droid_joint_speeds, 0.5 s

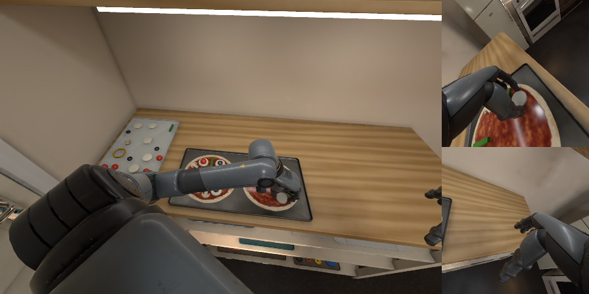R joints 36 85 -20 125 -113 80 -125, 488 -224 1094, 0 0 -100, 99 -12 0, 96, tips 17 -13 122, 29 106 123, 6 107 125, -18 107 121. L joints 14 35 -38 122 43 -69 -7, 466 47 884, 0 -1 -100, -49 87 -1, 20, tips 16 -21 124, 26 -72 125, 6 -44 68, -13 -41 61. Torso joints 698. Base. Head 38 48. Camera 112 49 1452, 53 41 -74, 62 -79 0

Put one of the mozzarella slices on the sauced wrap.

[0.00, 0.00, 0.00, 0.00, 0.00, 0.00, 0.00, 0.00, 0.000, 0.000, 0.000, 0.000, 0.000, 0.000, 0.000, 0.000, 0.000, 0.000, 0.000, 0.000, 0.00, 0.00, 0.00, 0.01, 0.01, -0.01, 0.00, 0.77, -0.002, 0.014, 0.001, 0.000, -0.013, 0.002, 0.000, 0.000, 0.000, 0.000, 0.000, 0.000, 0.000, 0.000, 0.000, 0.000, 0.00, 0.00]
